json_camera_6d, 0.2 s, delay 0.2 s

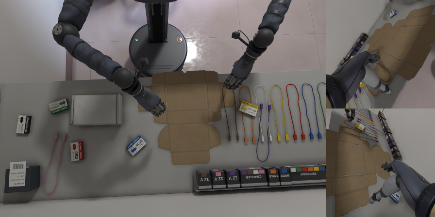R -47 -34 818, 0 14 99, 82 56 -8, 96, tips 15 -12 123, 21 106 124, 4 106 125, -13 107 122, -28 104 102. L 335 -165 891, -2 15 99, 45 -88 15, 96, tips 15 12 123, 21 -106 124, 4 -106 125, -13 -107 122, -28 -104 102. Base. Camera 1778, 1 -14 -99
{"right": {"position": [-0.047, -0.034, 0.818], "rotation": [0.567, -0.816, 0.115, 0.824, 0.562, -0.076], "gripper": 0.096, "thumb": [0.015, -0.012, 0.123], "index": [0.021, 0.106, 0.124], "middle": [0.004, 0.106, 0.125], "ring": [-0.013, 0.107, 0.122], "little": [-0.028, 0.104, 0.102]}, "left": {"position": [0.335, -0.165, 0.891], "rotation": [-0.891, -0.451, 0.052, 0.454, -0.879, 0.147], "gripper": 0.096, "thumb": [0.015, 0.012, 0.123], "index": [0.021, -0.106, 0.124], "middle": [0.004, -0.106, 0.125], "ring": [-0.013, -0.107, 0.122], "little": [-0.028, -0.104, 0.102]}, "base": [0.000, 0.000, 0.000]}

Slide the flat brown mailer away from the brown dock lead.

{"right": {"position": [-0.047, -0.036, 0.817], "rotation": [0.567, -0.815, 0.117, 0.824, 0.562, -0.077], "gripper": 0.096, "thumb": [0.015, -0.012, 0.123], "index": [0.021, 0.106, 0.124], "middle": [0.004, 0.106, 0.125], "ring": [-0.013, 0.107, 0.122], "little": [-0.028, 0.104, 0.102]}, "left": {"position": [0.335, -0.167, 0.890], "rotation": [-0.891, -0.451, 0.053, 0.454, -0.879, 0.149], "gripper": 0.096, "thumb": [0.015, 0.012, 0.123], "index": [0.021, -0.106, 0.124], "middle": [0.004, -0.106, 0.125], "ring": [-0.013, -0.107, 0.122], "little": [-0.028, -0.104, 0.102]}, "base": [0.052, 0.002, 0.080]}
